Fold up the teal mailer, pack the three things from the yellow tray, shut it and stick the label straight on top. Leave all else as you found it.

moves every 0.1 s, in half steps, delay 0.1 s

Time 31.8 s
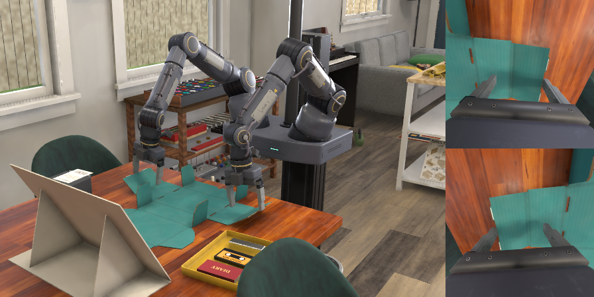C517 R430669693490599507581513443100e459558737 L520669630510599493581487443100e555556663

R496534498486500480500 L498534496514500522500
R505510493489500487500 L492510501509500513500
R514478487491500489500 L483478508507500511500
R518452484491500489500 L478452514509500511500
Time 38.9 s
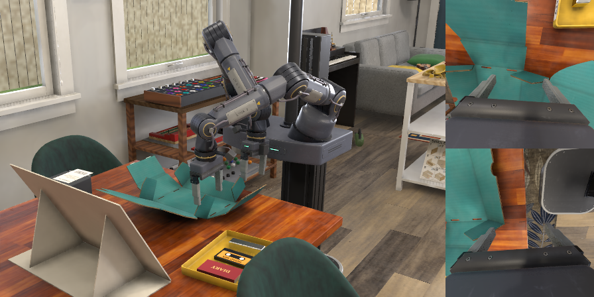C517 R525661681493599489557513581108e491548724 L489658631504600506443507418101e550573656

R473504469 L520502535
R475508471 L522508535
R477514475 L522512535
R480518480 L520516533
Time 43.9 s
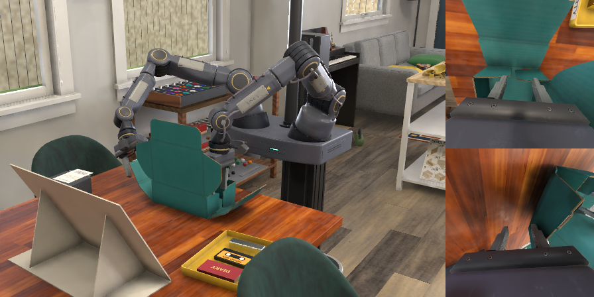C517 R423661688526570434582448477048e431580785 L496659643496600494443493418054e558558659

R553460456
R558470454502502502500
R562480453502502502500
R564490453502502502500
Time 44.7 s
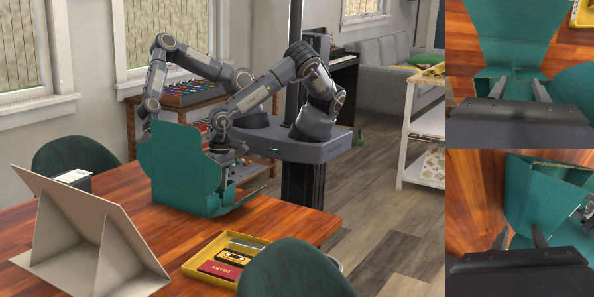C517 R446652672520574436584454472048e439564770 L496659643496600494443493418054e558558659

R527540479512512516500
R516540488519518526500
R507538493523520531500
R501536494525522531500
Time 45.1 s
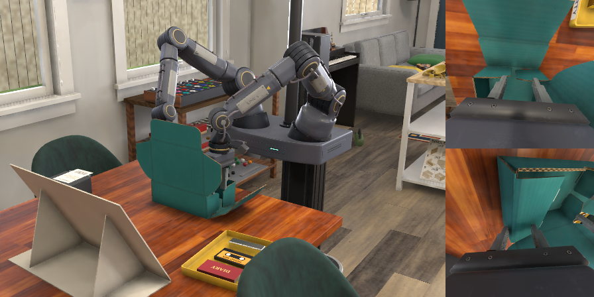C517 R451659669503582443587469460048e449556754 L495659643496600494443493418054e558558659

R498538496523522531500
R496542498523520531500
R494544497517516524500
R494544495510510515500
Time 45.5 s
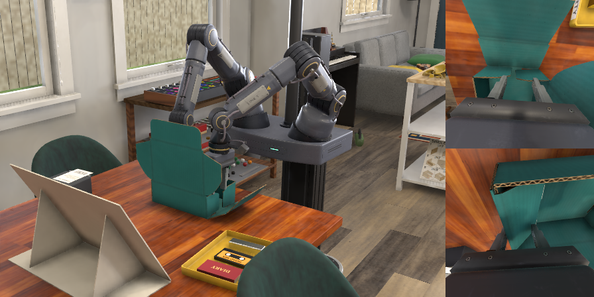C517 R451666669477587457584495445049e478549729 L495659643496600494443493418054e558558659

R492540499505504507491
R489526505 L504532500502500498500
R483514506502500500476
R483506506
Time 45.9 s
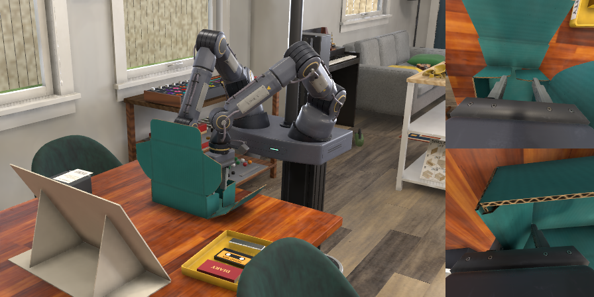C517 R450671669472587460582500443048e486554721 L495659643496600494443492418054e558558659

R483502506500500500463
R485502506
R487504507500500500490
R492506501502500502490
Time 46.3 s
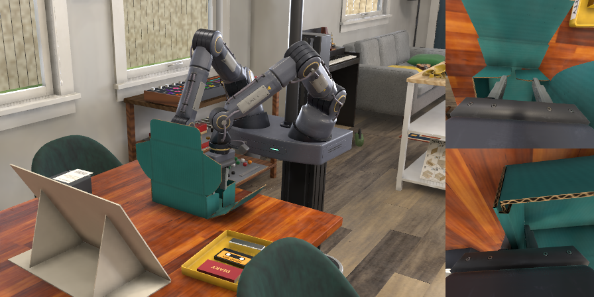C517 R447671671473587459582499443017e483553723 L495659643495600494443492418054e558558659

R496510500504500502492
R496520500502500502489
R496530500
R498542500
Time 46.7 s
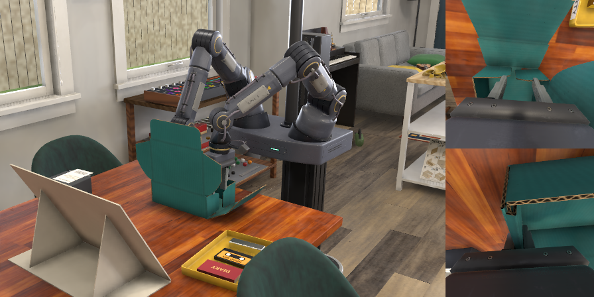C517 R447671671472587459582500443009e482554723 L495659643495600493443492418055e558558659

R500546498
R500546498
R500538498
R500528498502500498504
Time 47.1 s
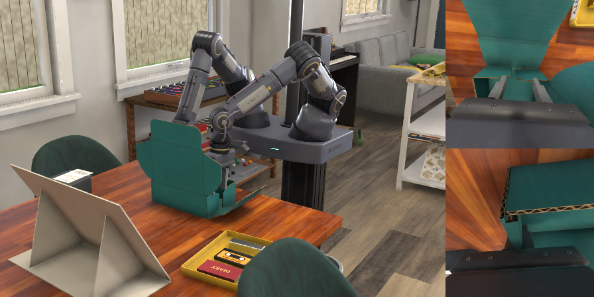C517 R447673671472587460582500443009e482555722 L495659643495600493443492418054e558558659

R500524498
hold
R500522498
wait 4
L516486498506494499494
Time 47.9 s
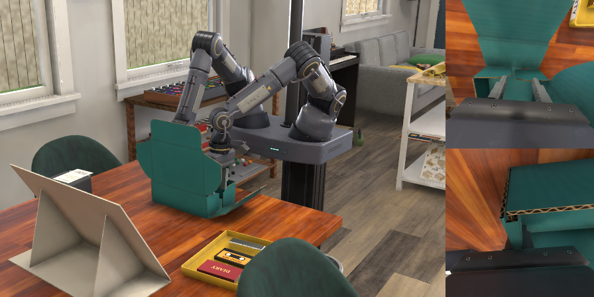C517 R447673671472587460582500443009e482555722 L495659643495600493443492418054e558558659

L531446493512486503500
L546434483519470514500
L558450472528454521500
L564468465531444526500
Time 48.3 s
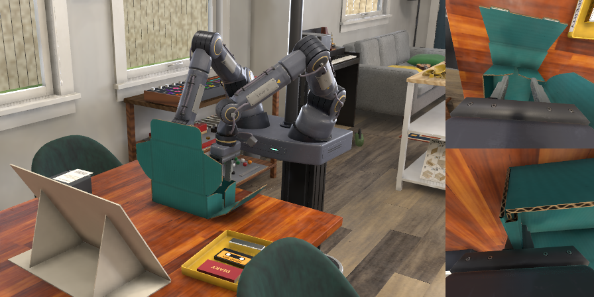C517 R447673671472587460582500443009e482555722 L502650642491600500452496412048e568552659

L565472461533442528500
L565480459533442528500
L559490456533442528500
L554506452531442528500
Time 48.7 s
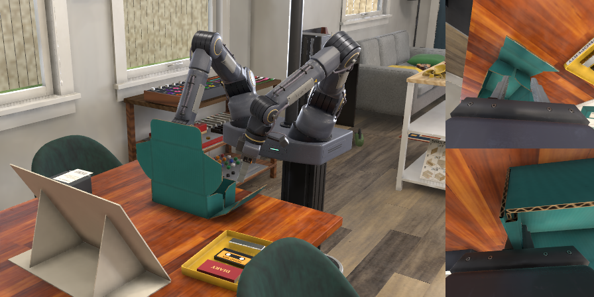C517 R447673671472587460582500443009e482555722 L516643634469594514491512401048e590550656

L546518447529442527500
L541534442527442529500
L535546440527442529500
L522556444525444527500
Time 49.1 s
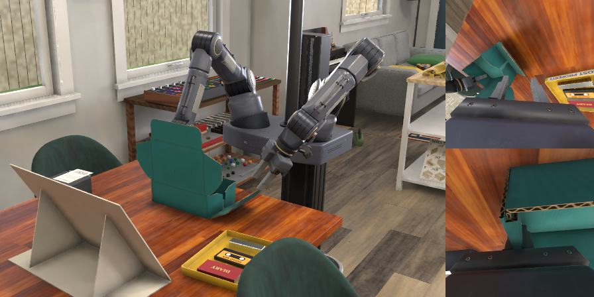C517 R447673671472587460582500443009e482555722 L527646624444581515527535410048e607556654

L507566455523450525500
L474582483514470516500
L449592508506488505500
L452566515500498500500
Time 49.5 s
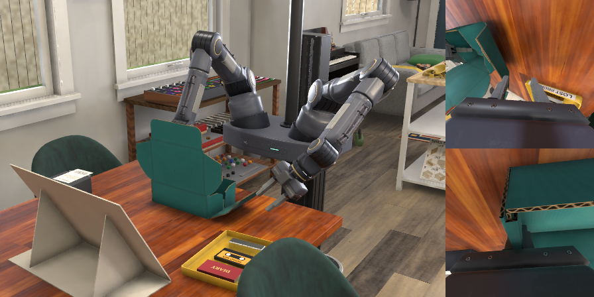C517 R447673671472587460582500443009e482555722 L529659616428569505547554430048e616571649

L481526506
L496506500
hold
L492500501
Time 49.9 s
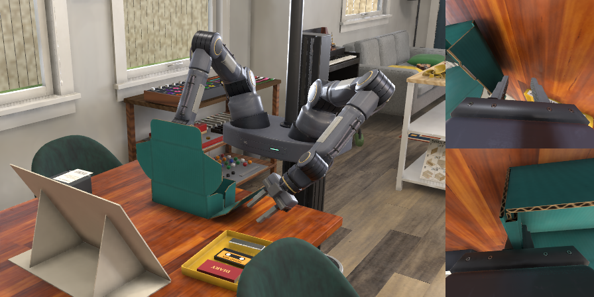C517 R447673671472587460582500443009e482555722 L523667618427569504547554431048e613577646

L479480512498498496500
L463458526497496494500
L452448535496496496500
L448452536496498496500
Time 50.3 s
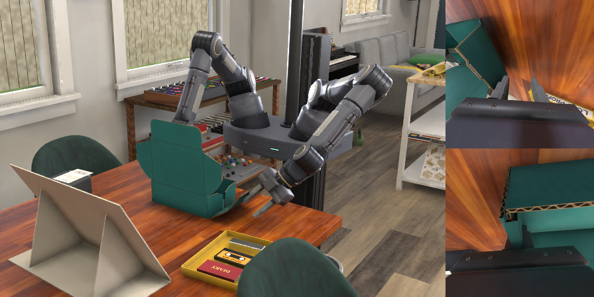C517 R447673671472587460582500443009e482555722 L520662621429570502549552431048e609571647

L442460536498498498500
L435468539498498498500
L433482541
L431490542498498496500
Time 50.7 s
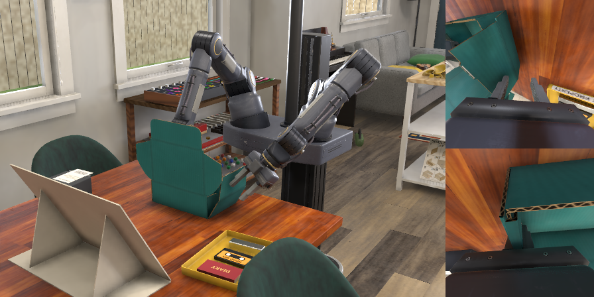C517 R447673671472587460582500443009e482555722 L509653629430572499552550431048e601561650

L439502537498498496500
L446510532497496494500
L457524525495496493500
L461532524493494491500
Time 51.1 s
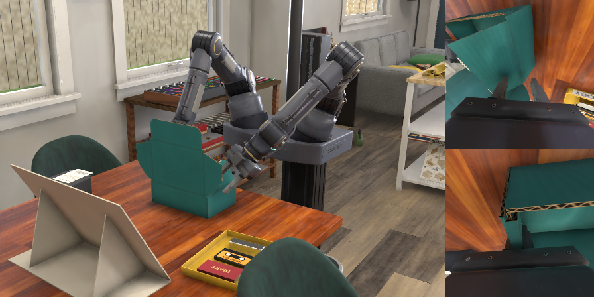C517 R447673671472587460582500443009e482555722 L496652637433574497555547431047e587556652

L474538517490490483500
L483540512485484472500
L489538505480480467500
L494536501478478467500
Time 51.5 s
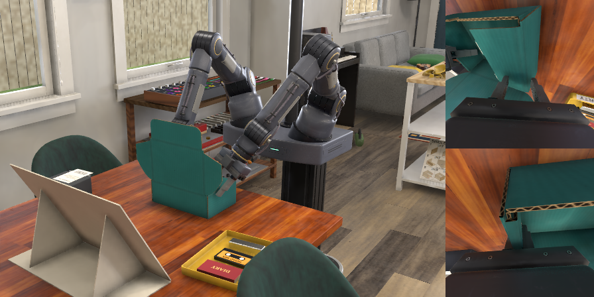C517 R447673671472587460582500443009e482555722 L491658641442580486564535432048e568551660

L498538498478478467500
L498542496480480467500
L497542494483484474500
L497542494490490485500
